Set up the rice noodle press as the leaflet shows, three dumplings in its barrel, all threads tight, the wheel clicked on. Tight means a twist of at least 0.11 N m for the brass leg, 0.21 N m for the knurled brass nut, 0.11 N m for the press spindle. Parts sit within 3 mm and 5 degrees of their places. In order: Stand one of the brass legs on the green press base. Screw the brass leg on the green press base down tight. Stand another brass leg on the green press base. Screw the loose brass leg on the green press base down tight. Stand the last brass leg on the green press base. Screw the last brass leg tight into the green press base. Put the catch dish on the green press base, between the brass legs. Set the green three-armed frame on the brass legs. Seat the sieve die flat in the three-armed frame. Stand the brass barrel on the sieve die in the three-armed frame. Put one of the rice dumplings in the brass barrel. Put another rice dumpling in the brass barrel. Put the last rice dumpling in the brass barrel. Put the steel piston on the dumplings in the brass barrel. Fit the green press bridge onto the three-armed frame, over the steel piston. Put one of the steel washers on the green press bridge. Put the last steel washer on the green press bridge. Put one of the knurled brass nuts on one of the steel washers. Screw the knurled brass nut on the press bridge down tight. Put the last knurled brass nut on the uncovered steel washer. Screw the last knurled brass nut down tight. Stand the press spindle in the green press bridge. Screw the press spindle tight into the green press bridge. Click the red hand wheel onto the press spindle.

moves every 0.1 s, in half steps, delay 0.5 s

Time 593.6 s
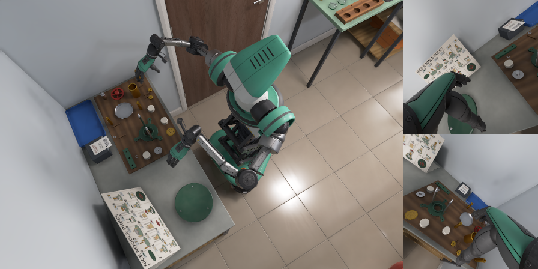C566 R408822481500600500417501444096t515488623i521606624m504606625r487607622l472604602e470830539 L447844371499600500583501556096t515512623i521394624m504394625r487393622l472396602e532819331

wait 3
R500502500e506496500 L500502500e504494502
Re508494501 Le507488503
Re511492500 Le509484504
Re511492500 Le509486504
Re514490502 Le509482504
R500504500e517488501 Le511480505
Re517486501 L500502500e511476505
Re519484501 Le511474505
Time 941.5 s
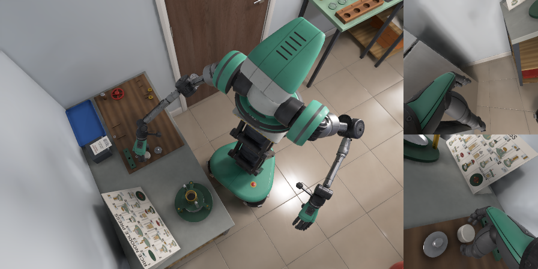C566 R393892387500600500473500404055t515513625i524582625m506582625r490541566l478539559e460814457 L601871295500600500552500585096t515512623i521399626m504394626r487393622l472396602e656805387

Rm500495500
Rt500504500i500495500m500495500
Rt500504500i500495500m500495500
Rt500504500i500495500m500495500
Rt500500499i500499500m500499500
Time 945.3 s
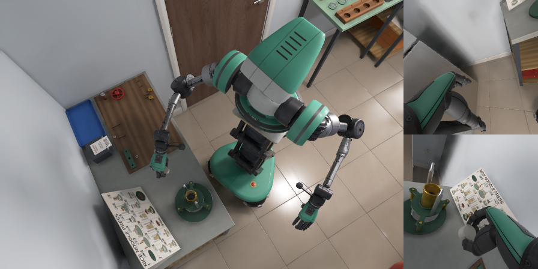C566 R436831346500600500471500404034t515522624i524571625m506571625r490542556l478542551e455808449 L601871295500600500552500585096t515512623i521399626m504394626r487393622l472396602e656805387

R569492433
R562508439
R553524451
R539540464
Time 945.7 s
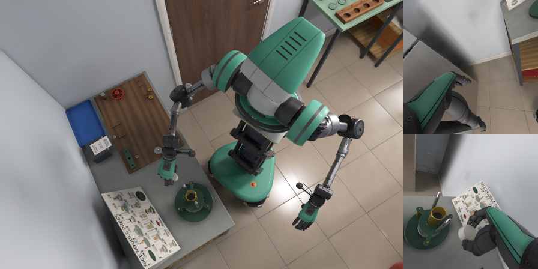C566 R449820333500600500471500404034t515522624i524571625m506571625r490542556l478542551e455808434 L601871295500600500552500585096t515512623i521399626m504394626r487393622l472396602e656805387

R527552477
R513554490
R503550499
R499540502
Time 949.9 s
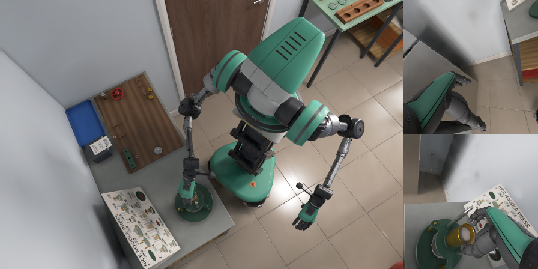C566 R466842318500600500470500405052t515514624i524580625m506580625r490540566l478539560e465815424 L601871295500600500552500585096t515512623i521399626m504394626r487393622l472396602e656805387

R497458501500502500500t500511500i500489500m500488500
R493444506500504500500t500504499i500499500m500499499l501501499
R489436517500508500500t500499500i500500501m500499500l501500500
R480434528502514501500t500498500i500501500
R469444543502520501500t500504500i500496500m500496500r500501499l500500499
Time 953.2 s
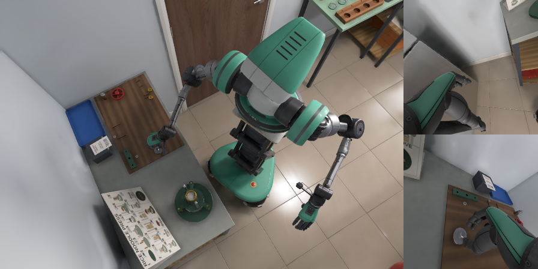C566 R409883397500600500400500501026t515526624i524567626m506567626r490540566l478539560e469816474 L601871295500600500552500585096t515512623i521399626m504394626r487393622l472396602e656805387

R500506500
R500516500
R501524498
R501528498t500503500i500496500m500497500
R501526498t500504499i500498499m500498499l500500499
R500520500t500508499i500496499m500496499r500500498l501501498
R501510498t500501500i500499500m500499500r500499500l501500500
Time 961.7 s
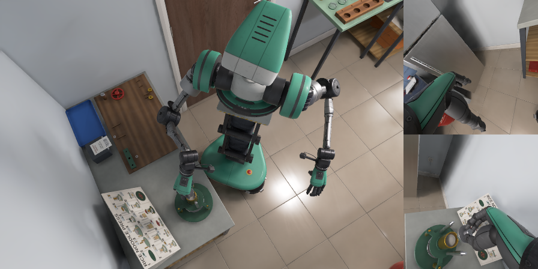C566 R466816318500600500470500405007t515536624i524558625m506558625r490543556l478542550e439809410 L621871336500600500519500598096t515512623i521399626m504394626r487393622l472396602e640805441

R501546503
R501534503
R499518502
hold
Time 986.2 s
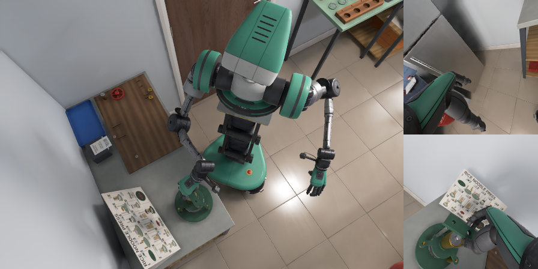C566 R467825318499600500419499442027t515527624i523568626m506568626r490543556l478542551e451813402 L621871336500600500519500598096t515512623i521399626m504394626r487393622l472396602e640805441

R500504500i498486496m500487495
R499502502
R501502503
hold
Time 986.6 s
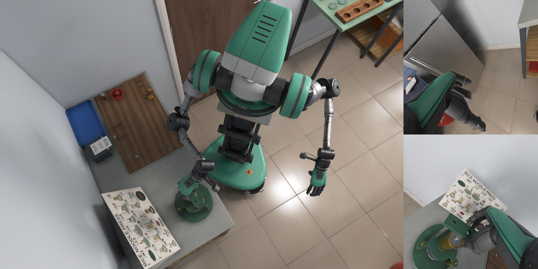C566 R466827318497600498419496441027t515527624i523568626m506568626r490543556l478542551e451814404 L621871336500600500519500598096t515512623i521399626m504394626r487393622l472396602e640805441

hold
R500496500
hold
hold
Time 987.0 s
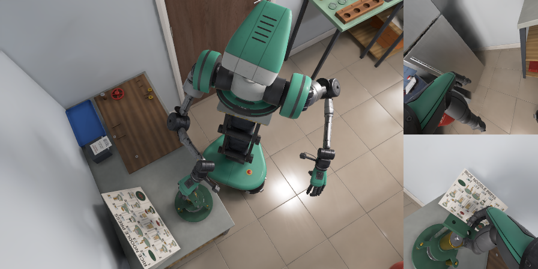C566 R466828318497600498419496441026t515527624i523568625m507568626r490543556l478542551e451814405 L621871336500600500519500598096t515512623i521399626m504394626r487393622l472396602e640805441

R500500500
R500504500
R501510503e495498502
R499512502
R499512502
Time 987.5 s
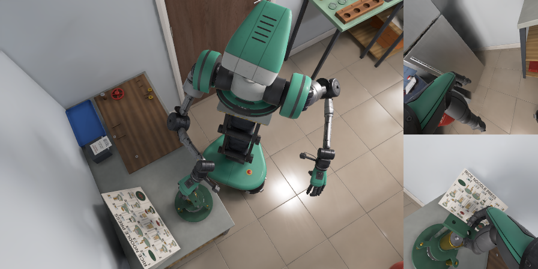C566 R466828318497600498419496441026t515527624i523568625m507568626r490543556l478542551e451814405 L621871336500600500519500598096t515512623i521399626m504394626r487393622l472396602e640805441

R499514502
R500510500
R500508500t501519494i499490497m500490496
Rt500507498i500497499m500496499
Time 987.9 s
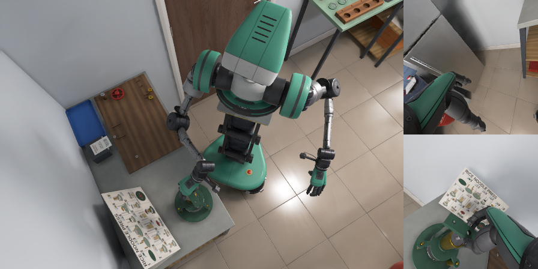C566 R466831318497600498419496441026t515527624i523568625m507568626r490543556l478542551e450814405 L621871336500600500519500598096t515512623i521399626m504394626r487393622l472396602e640805441

R499498502t500499500i500501500m500501500
Rt500499500i500501500
Rt500499500i500502500m500502500
Rt500498500i500502500m500502500
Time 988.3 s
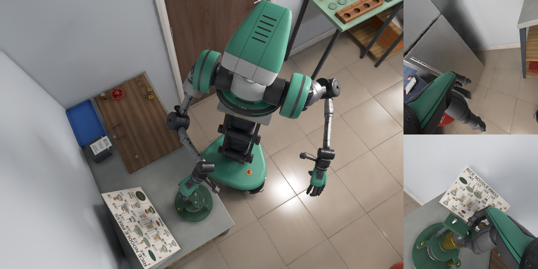C566 R466834318497600498419496441027t515527624i523568625m507568626r490543556l478542551e450815406 L621871336500600500519500598096t515512623i521399626m504394626r487393622l472396602e640805441

Rt500494500i500506500m500506500r500499501l500499501
Rt500493500m500505499r500497503
Rt500495500i500503500r500498506l501498505
Rt500498500r500499504l501499504
Rr500500503l501498504
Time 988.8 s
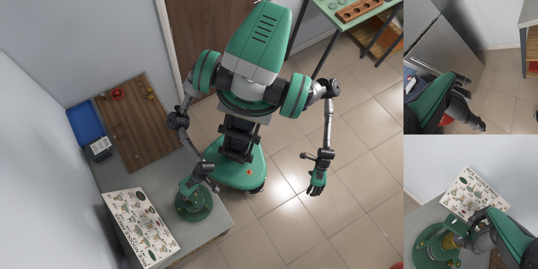C566 R466834318497600498419496441032t515524624i523571625m507571626r490543556l478542551e450815406 L621871336500600500519500598096t515512623i521399626m504394626r487393622l472396602e640805441

Rr500500502l500499504
Rr500500502l500499504
Rr500500502l500500503
Rr500500502
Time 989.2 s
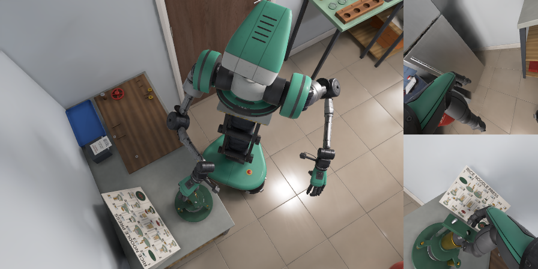C566 R466834319497600498419496441043t515518624i523576626m507576625r490540561l479540555e450815406 L621871336500600500519500598096t515512623i521399626m504394626r487393622l472396602e640805441

Rr500500502
Rr500500502
hold
hold
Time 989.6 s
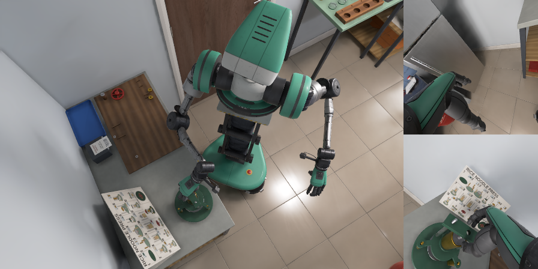C566 R466834319497600498419496441043t515518624i523575626m507576625r490540564l478539559e450815406 L621871336500600500519500598096t515512623i521399626m504394626r487393622l472396602e640805441

hold
R500498500
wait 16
Ri500501500m499499500
Rt500493501i499509501m499491497
Rt500482501i496520501m498475479
Rt500474500i495526499m500469459
Rt500477498i494521497m501477456
Ri495511497m501491473
Rm500500488
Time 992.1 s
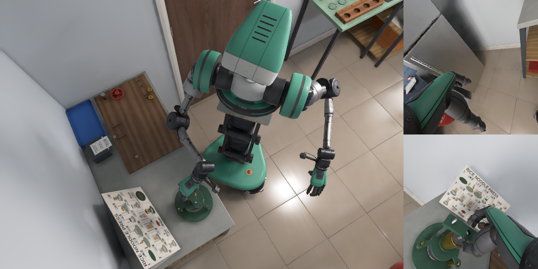C566 R466833319497600498419496441044t515517625i523578626m506574625r490540566l478539559e450815406 L621871336500600500519500598096t515512623i521399626m504394626r487393622l472396602e640805441

Rm500500495
R500500500
R499498502t500507501i500497501
R494488504500502500500t500512501i500492501
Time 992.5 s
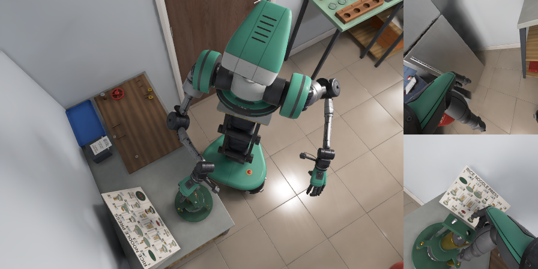C566 R466833318497600498419496441069t515490624i516605624m506543579r490540566l478539559e450815406 L621871336500600500519500598096t515512623i521399626m504394626r487393622l472396602e640805441

R487478510500504500500t500514500i500489502
R474472520500508500500t500512495i500488500
R458472533500512500500t500511489i500487492
R442476545501516498500t501512484i500489489
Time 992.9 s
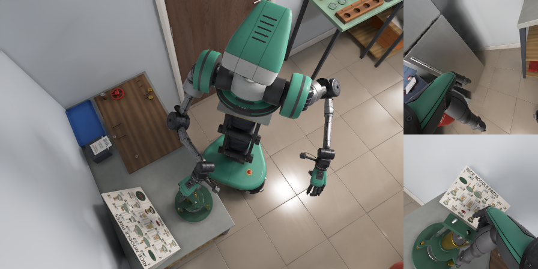C566 R466833319497600498419496441070t515490624i515605624m506543574r490540566l478539559e450815406 L621871336500600500519500598096t515512623i521399626m504394626r487393622l472396602e640805441

R430484553501520498500t501510487i501489484
R423502559500522500500t501511492i501490489
R423518561502522501500t501511497i501490494e464504561
R425534560503522499500t501506499i501491498e467504564
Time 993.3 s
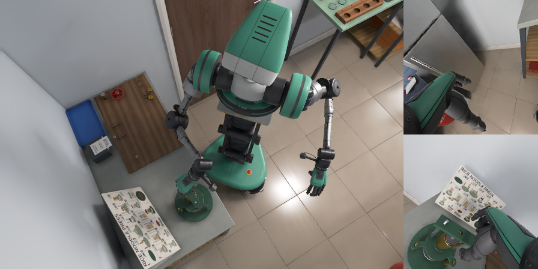C566 R460828323497600498416496446044t515507620i515589624m506543574r490540566l478539559e447814408 L621871336500600500519500598096t515512623i521399626m504394626r487393622l472396602e640805441

R429546557501520498500t501507499
R431556556500520500500i501494500
R432560554502520501500t499496499i500498499
R432562554500520500500t500501499i501493498m500500498r500500498l501501498
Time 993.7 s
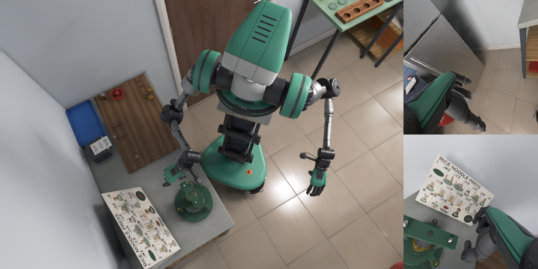C566 R444828335497600499409497460023t516521607i516574608m506543574r490540566l478539559e440815419 L621871336500600500519500598096t515512623i521399626m504394626r487393622l472396602e640805441

R432562554500520500500t500500501i500498500m500501500r500500501l501500500
R432562554500518500500r500500501
R435562553500518500500t500501501m500500501r500500501l500500501
R434562555500520500500t500505498i501495498m500500499r500500498l500500499e493492547
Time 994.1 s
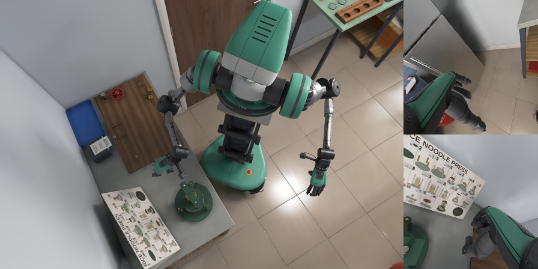C566 R429840348498600500403498474014t517526606i517567608m506543574r490540566l478539559e435817434 L621871336500600500519500598096t515512623i521399626m504394626r487393622l472396602e640805441

R432562554500520500500t500502500i500501500m500500501r500501500l500500501e493490543
R432562554500520500500i500501500m500500501r500500501l500500501
R434562555500520500500r500500501l500500501
R434562555500520500500t500499500
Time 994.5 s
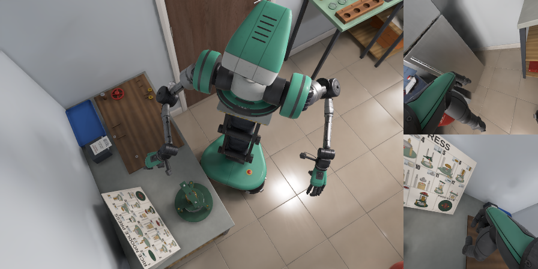C566 R414854359499600500401499488013t517527607i517565608m506544574r490540566l479539559e434817447 L621871336500600500519500598096t515512623i521399626m504394626r487393622l472396602e640805441

R432562554500518500500
R433562552500518500500
R435560551499520502500
R443552548499518502500
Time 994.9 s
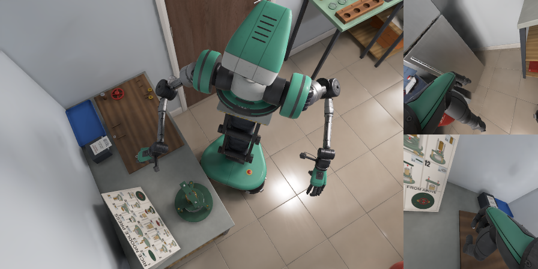C566 R399868371499600500400499504011t517529607i518565608m506543574r490540566l479539560e433816456 L621871336500600500519500598096t515512623i521399626m504394626r487393622l472396602e640805441

R453544541500514500500e498498499
R464532530500510500500
R474522520499508502500
R488512508
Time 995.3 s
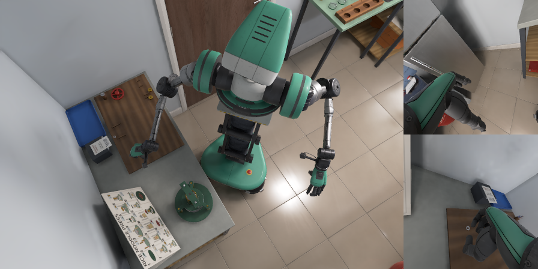C566 R384882382500600500402500518011t517528606i518565608m506543574r490540566l479539560e434816458 L621871336500600500519500598096t515512623i521399626m504394626r487393622l472396602e640805441

hold
hold
hold
hold
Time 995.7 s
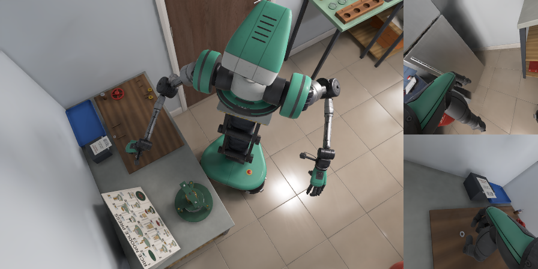C566 R376890389500600500404500526011t517528606i518565608m506543574r490540566l479539560e434816458 L621871336500600500519500598096t515512623i521399626m504394626r487393622l472396602e640805441

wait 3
R502504501
R504510500
R505520498
R505524498
R503528499
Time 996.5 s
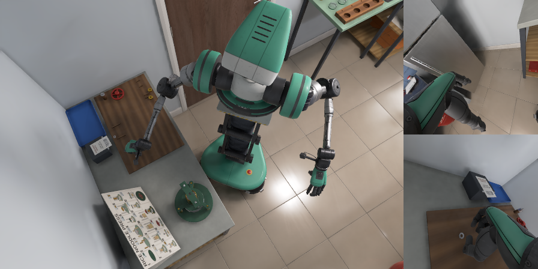C566 R376890389500600500404500527011t517528606i518565608m506543574r490540566l479539560e434816457 L621871336500600500519500598096t515512623i521399626m504394626r487393622l472396602e640805441

R500528500
R500524500
R502518501
R502512501
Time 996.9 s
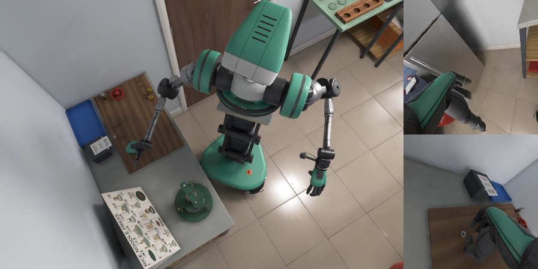C566 R377894389500600500404500527011t517528606i518565608m506543574r490540566l479539560e436818456 L621871336500600500519500598096t515512623i521399626m504394626r487393622l472396602e640805441

R500510500
hold
R500504500
hold
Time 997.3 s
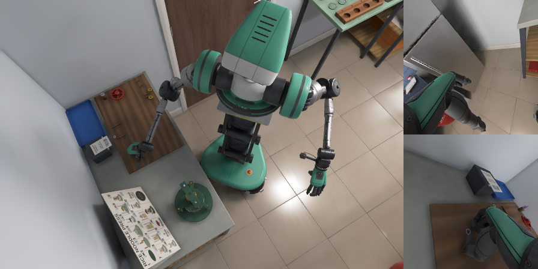C566 R377899389500600500404500527011t517528606i518565608m506543574r490540566l479539560e437820454 L621871336500600500519500598096t515512623i521399626m504394626r487393622l472396602e640805441

Rt501503501i500498501
Rt500505501i500496501
Rt501505500
R500506500i501495500
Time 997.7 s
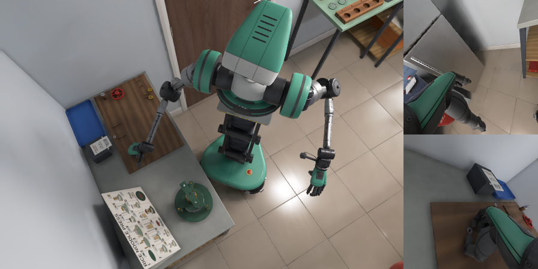C566 R377900389499600500404500527011t517528606i518565607m506543574r490540566l479539560e437820453 L621871336500600500519500598096t515512623i521399626m504394626r487393622l472396602e640805441

Ri501495500
Rt500501500i501495500
Rt500502500i500495500
Rt500502500i500495500
Rt500499500i500499500
Rt501501499i501497499m500500499r500500499l500500499
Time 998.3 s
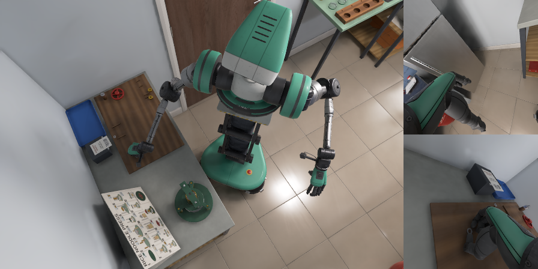C566 R376900389499600500404499527005t518533606i518562608m506543574r490540566l479539560e437820453 L621871336500600500519500598096t515512623i521399626m504394626r487393622l472396602e640805441

Rt501503497i501495497m500500497r500500497l500500497
Rt501504498l501500497
Rt500505498m500500497r500500497
Ri501494498m500500497r500500497l501501497
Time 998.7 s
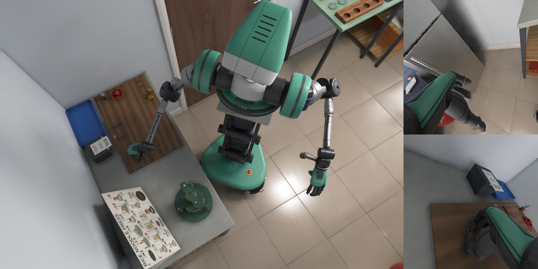C566 R376900389499600499404499527003t517534607i518560608m506543574r490540566l479539560e437820453 L621871336500600500519500598096t515512623i521399626m504394626r487393622l472396602e640805441

Rm500500497r500500497
Rm500500497r500500497
Rm500500497r500500497l500500498
hold
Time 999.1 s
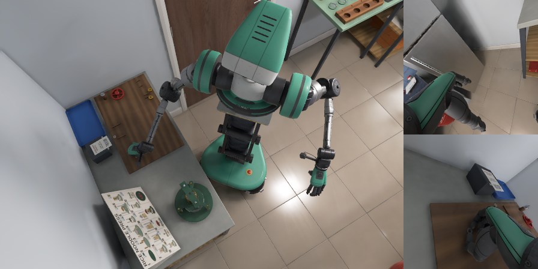C566 R376900389499600499404499527003t518534606i518559607m506543572r490540564l479539557e437820453 L621871336500600500519500598096t515512623i521399626m504394626r487393622l472396602e640805441

Rm500500497r500501497l500500498
hold
R504504502
R504500502m500501498r499501499l500501499
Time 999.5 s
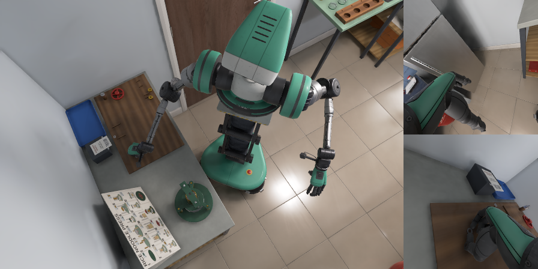C566 R376900389499600500404499527003t517534606i518559607m506543568r490540560l479540555e437820453 L621871336500600500519500598096t515512623i521399626m504394626r487393622l472396602e640805441

R502494501
R500486500
R500480500t501504498i501495498m500501499r500502499l500501499
R500478500t501503499i501497499m500501500l500501500
R500478500t501502499i500498499m500500502r500500501l500500501
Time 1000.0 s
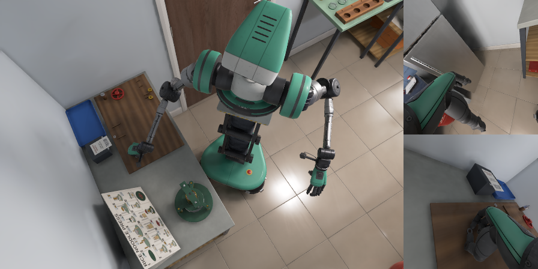C566 R377900389499600500404500527003t517534606i518559608m506544564r490541557l479540552e437820454 L621871336500600500519500598096t515512623i521399626m504394626r487393622l472396602e640805441

R500478500m500499503r500499503l501499502
R500482500m500499503l501499502
R500490500m500499503r500500502l501499502
hold
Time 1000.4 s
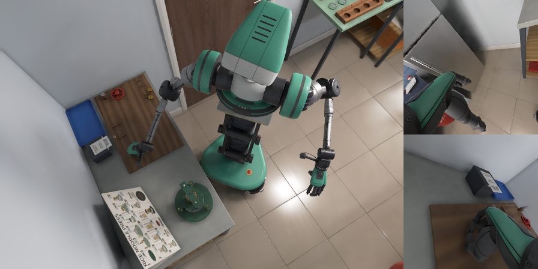C566 R377896389499600500404500527004t517533606i519559608m506545563r490543556l478542551e437819455 L621871336500600500519500598096t515512623i521399626m504394626r487393622l472396602e640805441

hold
hold
hold
hold
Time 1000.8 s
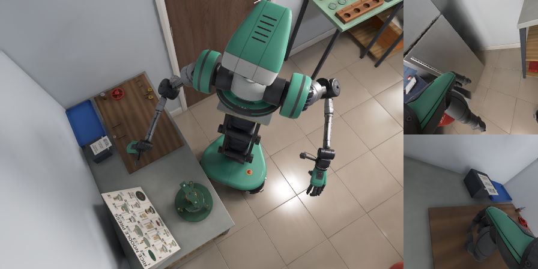C566 R377893389500600500404500527003t518533606i518559608m506544566r490542559l479541553e436818457 L621871336500600500519500598096t515512623i521399626m504394626r487393622l472396602e640805441

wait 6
R510490491500496500500
R520480482500490500500
R531468472501484498500i501497498r500500501
R543458464501480498500e490488509
R554448453500476500500t500503499e488486508
R561440447500472500500
R564438444501470498500i500496498r500500499
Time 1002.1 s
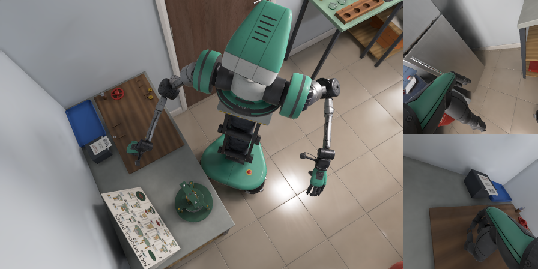C566 R378891387500600500403500525003t518533606i518559608m506544567r490542560l479540554e436818457 L621871336500600500519500598096t515512623i521399626m504394626r487393622l472396602e640805441

R564436444501470498500t500504498m500501499l500500499
R564436444500470500500t501505498i501495498m500501498r500500498l500501498
R564436444500470500500t501506497m500500497r500501497
R564436444501472498500i501494498m500500497l500501498
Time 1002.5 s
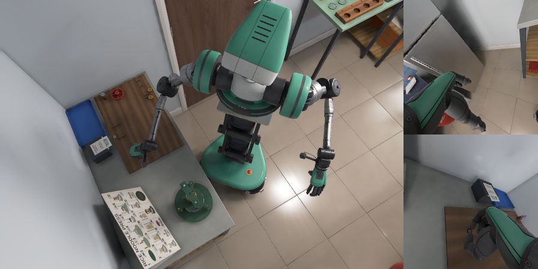C566 R388881379500600500400500509003t518533607i519559608m506544567r490542560l479540554e434815459 L621871336500600500519500598096t515512623i521399626m504394626r487393622l472396602e640805441

R564438444501472498500e491496468
R562438444501470498500t501505498i501495498m500501498r500501499
R562436444501470498500
R564436444498470499500t501504498i501496497
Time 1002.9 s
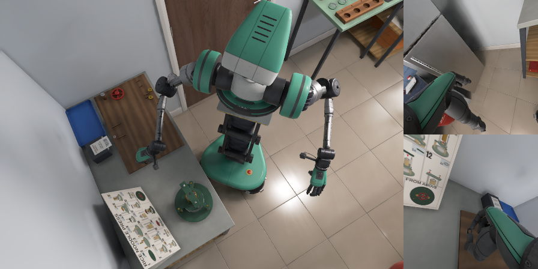C566 R403867367499600500401499486004t517533607i518559608m506544566r490542559l478541553e432814456 L621871336500600500519500598096t515512623i521399626m504394626r487393622l472396602e640805441

R566436445498470499500t500503499i500497498m500500502r500499501l500500501
R564436444501470498500m500499503r500499502l501499502
R565436443501470498500m500499504
R565440443500470500500r500499502l501499502
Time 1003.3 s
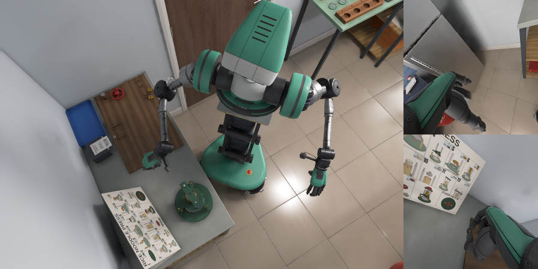C566 R417853355500600500407500464004t517533607i519558608m506545563r490543557l478541551e431814448 L621871336500600500519500598096t515512623i521399626m504394626r487393622l472396602e640805441

R565444443500470500500e507490436
R568454441498470499500
R570464440499468497500
R573478439501466498500m500500501
